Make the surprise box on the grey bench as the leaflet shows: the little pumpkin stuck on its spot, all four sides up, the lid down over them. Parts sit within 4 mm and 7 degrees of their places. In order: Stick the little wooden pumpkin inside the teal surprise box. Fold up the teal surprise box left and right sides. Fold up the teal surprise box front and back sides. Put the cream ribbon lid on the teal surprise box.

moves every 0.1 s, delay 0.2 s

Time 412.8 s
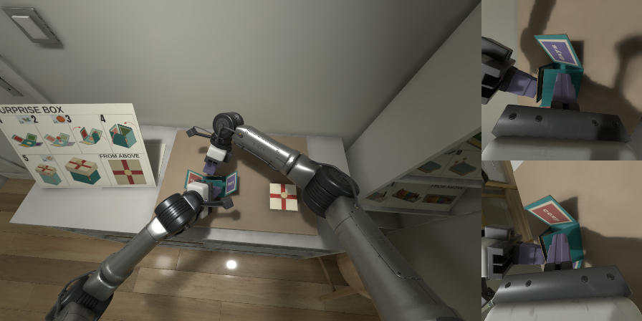C559 R473647324459578453507554584000e554611293 L481648309542569559494567426000e402647234 E496560

R501495517508500500500 L499494483493500501500
R501495522510500499500 L498495478490500501500
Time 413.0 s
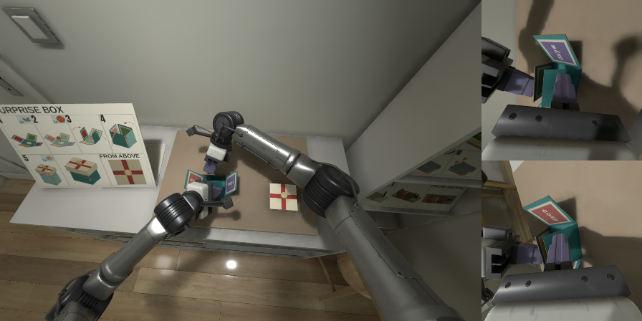C559 R473646326459580456507551586000e554610293 L480647307542570557494565424000e402647234 E496560

R502499525511500499500 L498499475489500501500
R502502527511500499500 L498503475489499500500
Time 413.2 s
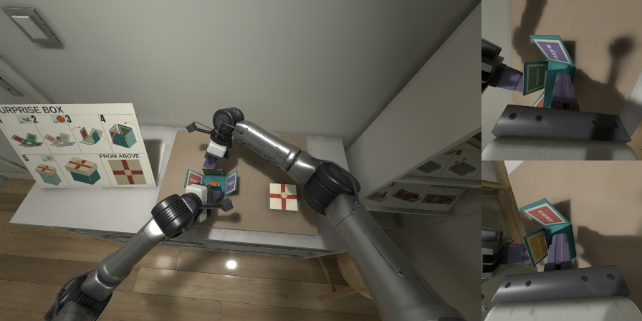C559 R473645331460583461507545589000e553607294 L480646303542574552494560420000e401646235 E496560

R502496529509500500500 L499504475492499499500
R503485528506500500510 L497502477495498498510e497505484
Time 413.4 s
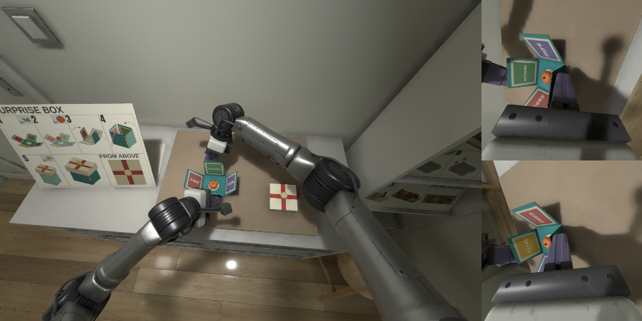C559 R474646336460586468507538592000e552605295 L479646297541578546494553416000e401646233 E496560

R509469516504503498507 L489501479496494494508
R518461499502508496512 L482501482496490490514
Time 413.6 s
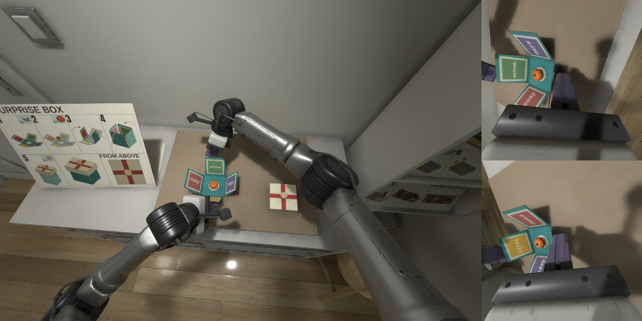C559 R474643343460587472507533594000e549601297 L479647292542580544496550414000e400647230 E496560

R531473483503513493500e549502501 L478501487496489488500
R541490473504517491514 L477501493496489487517
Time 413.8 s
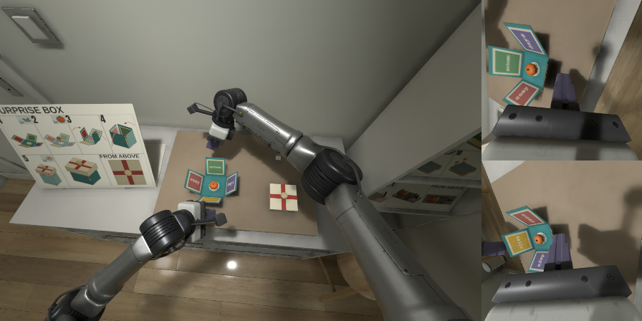C559 R478634343461589476513531594007e555598298 L475647288544578545506547412004e397648223 E496560

R546501467504520491500 L477501497496488486500
R548503465504521492517 L478501501496488485523
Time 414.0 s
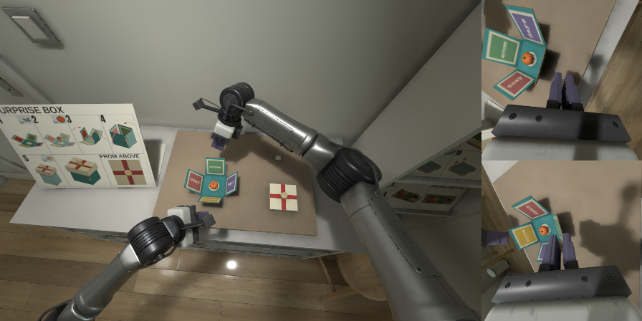C559 R489632336466593486530525592016e568601297 L469647287549574546520542412014e392647216 E496560

R550503465505522493500 L481501504495488485500
R550503465506522494509 L483502507495489485525
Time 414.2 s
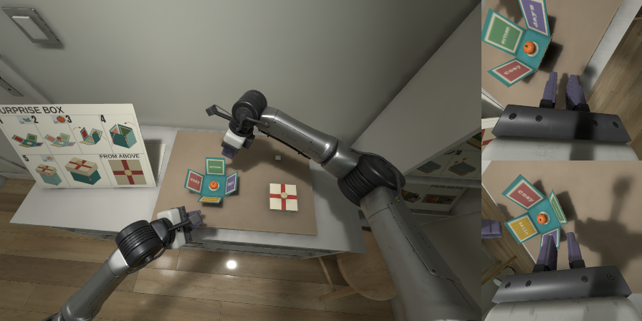C559 R499632329469595494546520587029e581603294 L464647287553570549533536413032e389645210 E496560

R550503465506522495500 L486503510495489485500
R549503464506522495509 L487503512495489485528
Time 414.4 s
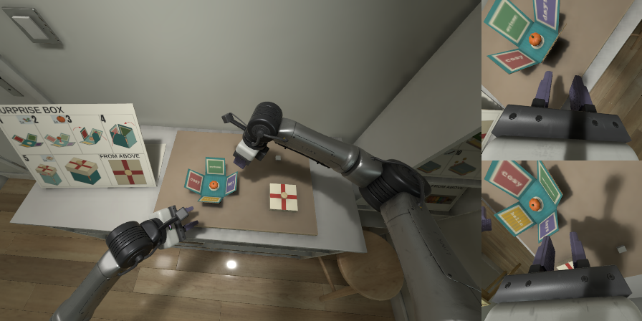C559 R507633323472596502556515581038e593604290 L462648288555567550541530414041e388645205 E496560

R549502464507522496500 L489503514494489485500
R549503465508522497506 L490503515494490485521
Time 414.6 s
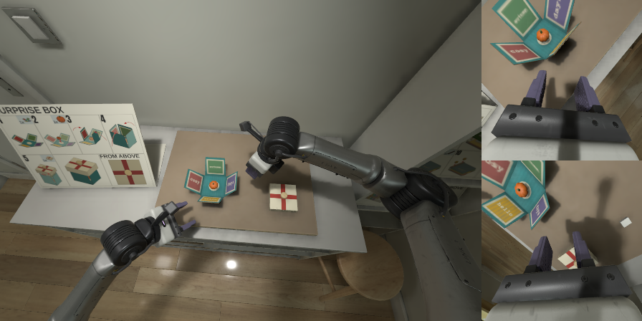C559 R519633314477597513572507569047e604604284 L458648291559561552553519417064e388645202 E496560

R543512472507520499500 L493503514495492487500
R533524481506517500500 L495503511496494489506
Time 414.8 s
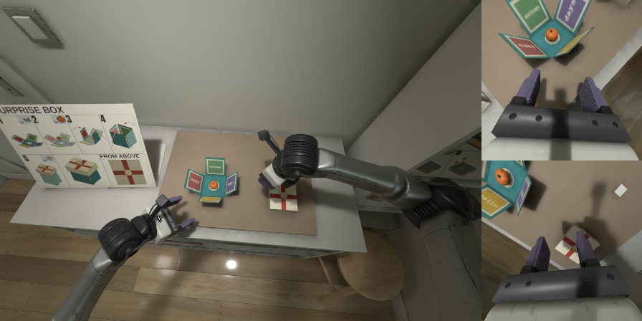C559 R527633308481596521580503560052e614604278 L457649294561558553559512420077e390646201 E496560

R518527492503510500500 L496502508497496493500
R505522500501504500500 L496501505498497496500
